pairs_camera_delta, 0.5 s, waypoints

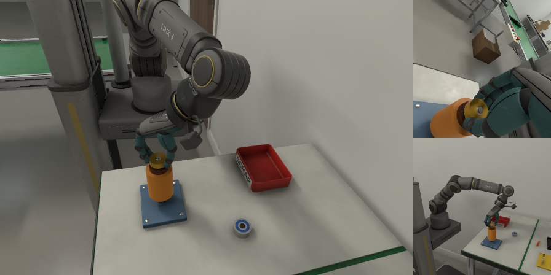R -93 41 483, -5 78 62, -93 -26 26, 26, tips 13 20 104, 18 58 105, 3 59 105. Camera 467, 4 -79 -61

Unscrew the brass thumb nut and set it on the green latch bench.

position x=+0 y=-2 z=+2 rotation rx=+1.3 ry=-22.8 rz=-17.8 grip=-17 thumb thumb_x=+1 thumb_y=+30 thumb_z=-12 index index_x=-1 index_y=-22 index_z=-8 middle middle_x=+1 middle_y=-11 middle_z=-3
